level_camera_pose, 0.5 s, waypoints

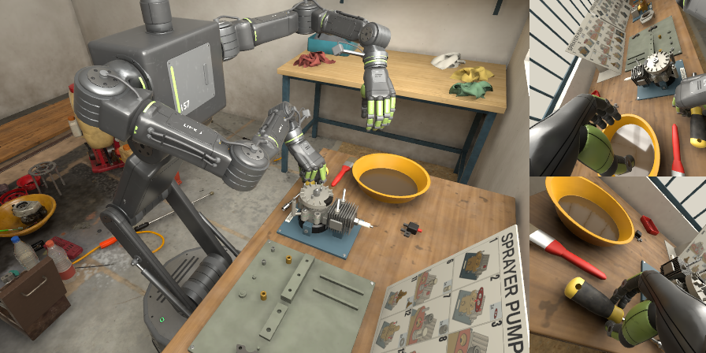R 128 634 821, -2 100 -2, 77 0 -64, 25, tips 15 26 124, 24 65 125, 6 66 125, -10 43 56, -22 42 51. L 279 445 853, 0 100 0, -1 0 100, 59, tips 14 -10 124, 21 -84 125, 4 -84 125, -13 -83 121, -28 -85 109. Base. Camera 1476, -1 60 80, 100 2 0
R532659455498600498577500436025t500500500i500500500m500500500r500500500l500500500 L570611463500600500499500600059t500500500i500500500m500500500r500500500l500500500 B500500500

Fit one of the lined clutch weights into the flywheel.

R532659455498600498577500436046t500489500i500512500m500511500r500498507l501497507 L570611463500600500499500600058r500499500
